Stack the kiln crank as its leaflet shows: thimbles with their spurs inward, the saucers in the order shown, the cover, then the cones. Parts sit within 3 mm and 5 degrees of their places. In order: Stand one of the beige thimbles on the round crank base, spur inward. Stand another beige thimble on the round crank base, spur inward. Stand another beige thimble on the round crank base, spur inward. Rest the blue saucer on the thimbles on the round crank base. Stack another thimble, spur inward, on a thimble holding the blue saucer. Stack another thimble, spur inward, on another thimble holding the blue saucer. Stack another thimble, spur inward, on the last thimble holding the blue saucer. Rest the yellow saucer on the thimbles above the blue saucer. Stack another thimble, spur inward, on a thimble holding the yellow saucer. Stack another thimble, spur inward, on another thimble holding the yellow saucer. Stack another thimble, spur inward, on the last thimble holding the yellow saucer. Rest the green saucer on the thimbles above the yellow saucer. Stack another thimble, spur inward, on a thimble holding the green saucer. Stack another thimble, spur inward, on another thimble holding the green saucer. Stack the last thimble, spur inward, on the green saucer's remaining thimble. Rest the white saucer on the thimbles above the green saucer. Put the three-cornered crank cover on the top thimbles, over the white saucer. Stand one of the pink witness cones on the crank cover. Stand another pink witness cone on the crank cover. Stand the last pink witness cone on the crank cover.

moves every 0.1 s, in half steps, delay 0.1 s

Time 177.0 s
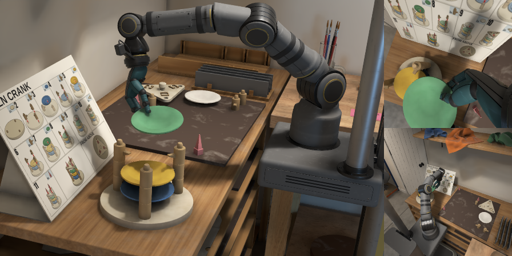C523 R481636594553555436456583535000t514535604i517550604m503545605e547580607

R508496428498544504500e547472465
R512514432498544504500t497514494i501495498
R517528439497538502500
R515540456497530502500
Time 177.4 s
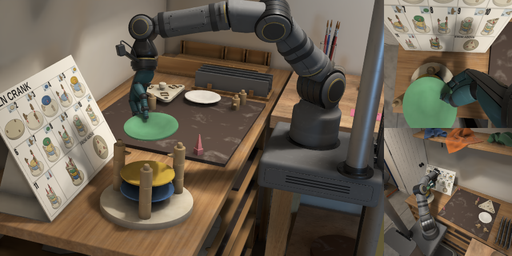C523 R481635580532555423466582545000t514535604i517550604m503545605e555575601

R511544472498520501500
R506536487t497514494i500497499
R502524496
R500512500
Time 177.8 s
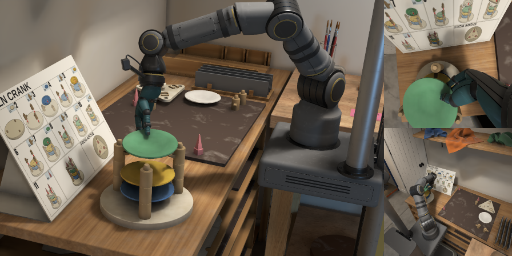C523 R483643573520554419472583548000t513535604i518549604m503546605e559574598

hold
hold
hold
hold
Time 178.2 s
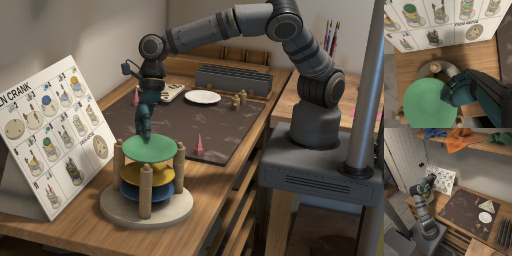C523 R483644573520555419472583549000t513535604i518550604m503546605e559574598

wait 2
R499514505498500501500
R496530509
R496536509
R497532507
R499524503
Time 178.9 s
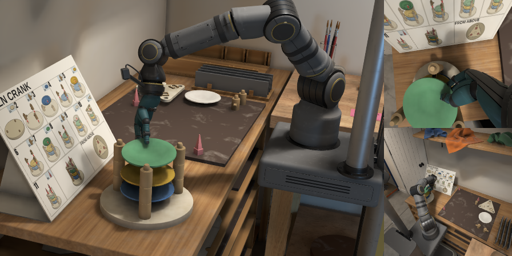C523 R482648574520554418471583548000t513535604i518550604m503546605e557575598

R501518502498500501500
R501510502
hold
hold
